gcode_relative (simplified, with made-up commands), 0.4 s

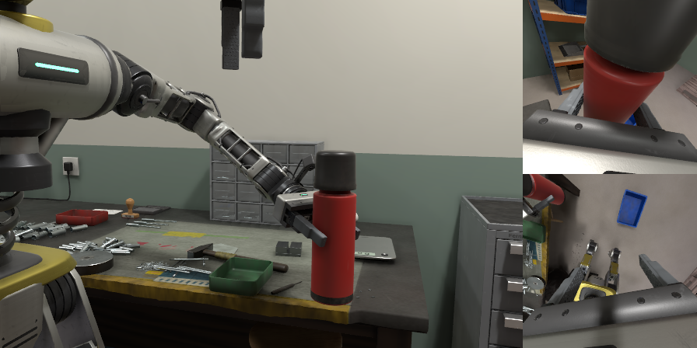R 348 20 1189, 0 0 -100, 53 -85 0, 98. L 431 304 914, 74 -58 -35, -62 -79 0, 73. Camera 520 -465 1112, -28 95 -12, 96 29 1

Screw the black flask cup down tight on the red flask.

T1 G91 G1 X21.9 Y72.6 Z-40.0 A-0.1 B-0.1 C14.4 S98.0
T2 G91 G1 X-21.5 Y-81.5 Z-0.8 A0.1 B-0.1 C-15.0 S62.3
